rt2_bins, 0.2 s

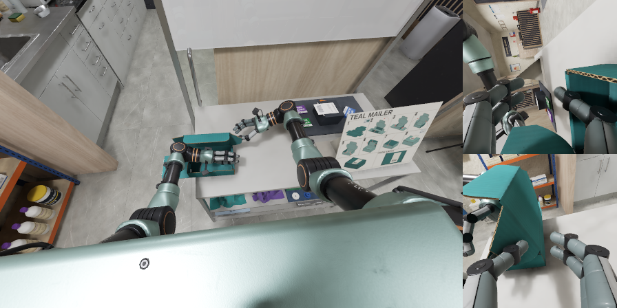R 572 -94 133, -3 89 -45, 98 -6 -18, 31, tips 0 -25 145, 12 23 147, -12 23 147. L 450 -60 105, -17 -97 -19, 22 15 -96, 42, tips 0 29 145, 12 -30 147, -12 -30 147. Base. Head -7 60. Camera 116 -9 755, 49 -6 -87, -12 -99 0

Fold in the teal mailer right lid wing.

0 127 128 128 128 128 128 194 128 128 128 128 128 128 128 128 128 128 128 128 128 128 128 107 128 128 128 128 128 128 128 128 128 128 128 128 128 128
